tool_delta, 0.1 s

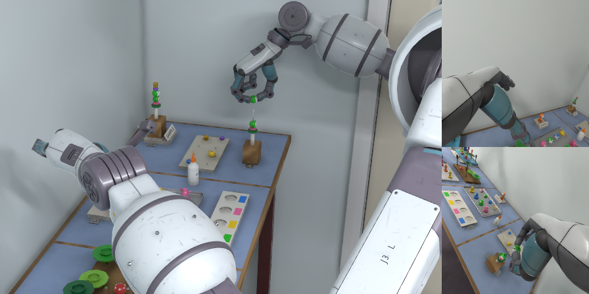R 98 786 1840, 0 100 0, -97 0 -26, 6, tips 24 38 132, 27 74 135, 9 55 79. L -232 634 1187, 6 63 77, 90 29 -31, 119, tips 21 13 152, 30 -130 154, 6 -130 154. Base. Camera 1762, 1 45 89, 100 -2 0

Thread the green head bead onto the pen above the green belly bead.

R503499503500500500494t501507497i501491496m500500500 L500500500
